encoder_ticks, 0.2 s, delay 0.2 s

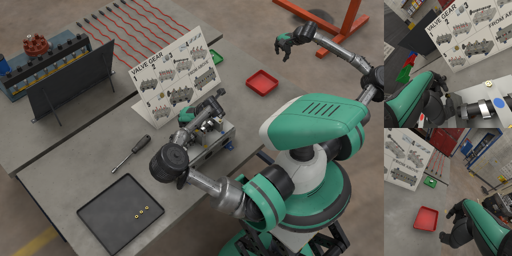R joints 123 87 -89 114 -102 86 -140, 472 -400 251, -1 0 -100, 97 -26 -1, 22, tips 15 21 124, 16 72 125, 6 44 74, -10 40 66, -21 39 60. L joints 136 35 -118 117 77 -77 100, 494 95 157, 0 1 -100, -95 -31 0, 8, tips 17 -31 106, 18 -63 108, 6 -43 73, -10 -39 64, -21 -39 58. Torso joints 226. Base. Camera -257 697 1404, 47 -38 -80, -65 -76 -2
3448,3034,1041,3342,884,3023,458,22,15,21,124,16,72,125,6,44,74,-10,40,66,-21,39,60,3591,2446,705,3385,2924,1175,3181,8,17,-31,106,18,-63,108,6,-43,73,-10,-39,64,-21,-39,58,226,0,0,2048

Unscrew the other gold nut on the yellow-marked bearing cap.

3449,3034,1041,3341,884,3023,457,22,15,21,124,16,73,125,6,44,74,-10,40,66,-21,39,60,3550,2622,719,3387,3020,1471,2508,8,17,-31,106,18,-63,107,6,-43,74,-10,-40,66,-21,-39,59,225,0,0,2048
